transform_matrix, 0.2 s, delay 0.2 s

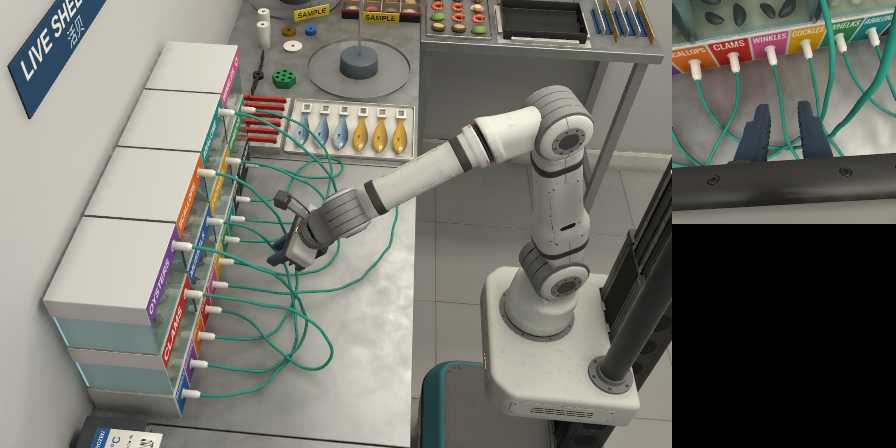R 617 104 176, 61 -20 -77, -16 -98 12, 24. Base. Camera 423 950 1181, 6 -68 -73, -99 -10 1
matrix: 0.778 -0.158 0.608 0.617 -0.046 -0.979 -0.196 0.104 0.627 0.125 -0.769 0.176; gripper: 0.024
base: 0.000 0.000 0.000

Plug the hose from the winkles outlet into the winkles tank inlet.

matrix: 0.750 -0.332 0.572 0.531 -0.230 -0.942 -0.245 0.091 0.620 0.052 -0.783 0.216
